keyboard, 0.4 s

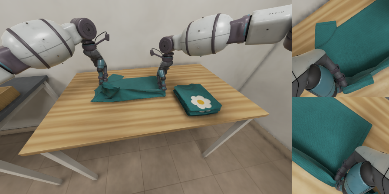R 114 386 518, 11 75 -66, -12 67 74, 0, tips 23 55 151, 32 71 155, 6 64 151. L -250 313 484, 11 77 -63, 13 -64 -76, 0, tips 17 -60 149, 33 -62 153, 5 -68 155. Base. Head -10 42. Camera 1246, 0 67 74, 100 0 0

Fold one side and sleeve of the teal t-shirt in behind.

L> d1 r7 s22 i3 j1
